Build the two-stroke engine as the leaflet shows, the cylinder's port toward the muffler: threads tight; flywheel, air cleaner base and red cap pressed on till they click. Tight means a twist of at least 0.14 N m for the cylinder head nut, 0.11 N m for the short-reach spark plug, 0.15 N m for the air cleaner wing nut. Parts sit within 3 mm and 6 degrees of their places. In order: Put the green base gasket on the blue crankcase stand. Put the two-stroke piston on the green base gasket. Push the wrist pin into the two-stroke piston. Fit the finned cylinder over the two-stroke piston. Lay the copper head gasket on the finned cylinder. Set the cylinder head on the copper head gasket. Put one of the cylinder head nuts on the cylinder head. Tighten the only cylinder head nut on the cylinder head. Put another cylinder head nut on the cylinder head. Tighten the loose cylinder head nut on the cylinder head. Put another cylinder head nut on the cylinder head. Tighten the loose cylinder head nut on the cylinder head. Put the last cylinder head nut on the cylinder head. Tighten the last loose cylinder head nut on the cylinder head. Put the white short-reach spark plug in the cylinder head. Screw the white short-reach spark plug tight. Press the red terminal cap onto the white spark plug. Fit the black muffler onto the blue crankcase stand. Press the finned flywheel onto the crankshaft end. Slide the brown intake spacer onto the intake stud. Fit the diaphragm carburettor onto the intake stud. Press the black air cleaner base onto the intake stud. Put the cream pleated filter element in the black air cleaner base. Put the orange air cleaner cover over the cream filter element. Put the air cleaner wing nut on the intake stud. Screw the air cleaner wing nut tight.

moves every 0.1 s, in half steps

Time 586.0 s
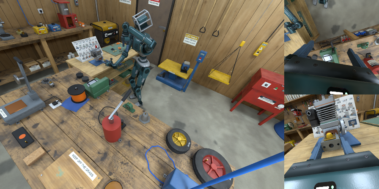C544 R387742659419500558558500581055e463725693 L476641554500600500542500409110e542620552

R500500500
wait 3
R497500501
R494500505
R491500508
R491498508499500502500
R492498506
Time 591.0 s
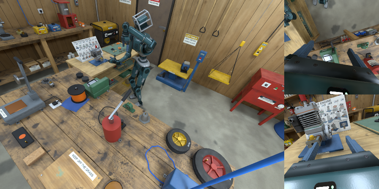C544 R397739680419507558558501581088e475735715 L476641554500600500542500409110e542620552

R486498625481502473500
R482500624478502470500
R481502622475502465500
R479504621474500462500
R477504621473500460500
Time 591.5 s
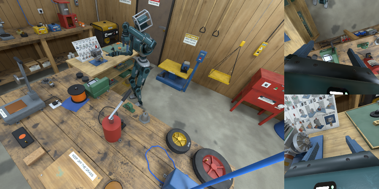C544 R392740714427543553559500581088e480735739 L476641554500600500542500409110e542620552

R477502619471500459500
R479502615470500457500
R480502615470500457500
R482500616470500457500e460470554
R484498617468500456500
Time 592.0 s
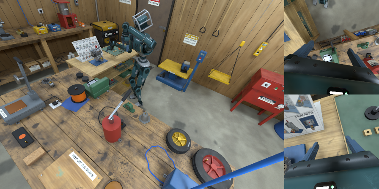C544 R387740746452580536559499581088e475729754 L476641554500600500542500409110e542620552

R486494617469500459500
R489494616470500461500
R495492616473500464500e457432570
R501490618475500467500e470408595
R511490619478500470500e484396598
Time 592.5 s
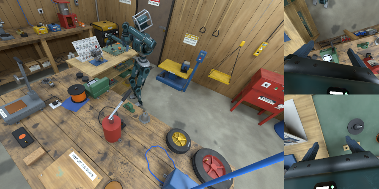C544 R385739777484598511559500581088e463712772 L475641554500600500542500409110e542620552

R518490615481500473500e494396584
R531496596487500481500e509418564
R537506575491500489500e522446545
R534522546495500494500e524480522
R523530522
